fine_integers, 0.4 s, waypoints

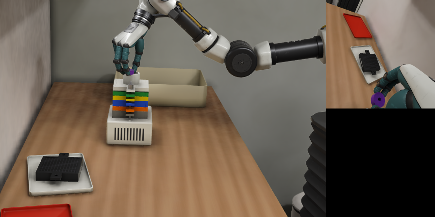R 678 -287 247, 1 0 -100, 81 58 1, 20, tips 14 30 124, 24 63 125, 6 65 125, -10 43 55, -22 42 51. Base. Camera 948 1258 623, -23 -93 -30, -97 22 5
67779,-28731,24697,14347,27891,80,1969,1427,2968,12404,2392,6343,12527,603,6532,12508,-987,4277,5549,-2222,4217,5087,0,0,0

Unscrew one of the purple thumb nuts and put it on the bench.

68643,-26291,20477,18566,25309,68,466,1625,4483,12009,2281,5667,12353,596,5835,12207,-1002,4207,5584,-2190,4224,5103,16,-5,2
